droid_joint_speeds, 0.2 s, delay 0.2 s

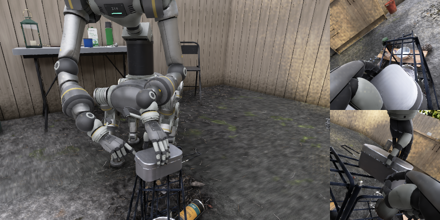R joints 78 7 -68 55 98 -26 -66, 618 133 377, -12 37 -92, 42 86 29, 0, tips 27 65 80, 24 92 102, 5 34 54, -9 31 49, -19 31 46. L joints 44 13 -12 97 -22 -61 71, 659 243 426, 13 -9 -99, -71 -71 -3, 81, tips 12 7 104, 17 -96 99, 3 -96 102, -11 -95 100, -23 -91 84. Torso joints 7. Camera 1201 412 790, -92 -20 -33, -22 98 0

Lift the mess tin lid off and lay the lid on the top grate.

[0.02, 0.02, -0.04, 0.05, -0.06, 0.02, 0.11, 1.00, 0.000, 0.000, 0.000, 0.000, 0.000, 0.000, 0.000, 0.000, 0.000, 0.000, 0.000, 0.000, 0.000, 0.000, 0.000, 0.05, 0.05, -0.01, -0.06, 0.20, -0.07, -0.15, 0.06, 0.000, 0.000, 0.000, 0.000, 0.000, 0.000, 0.000, 0.000, 0.000, 0.000, 0.000, 0.000, 0.000, 0.000, 0.000, 0.000]
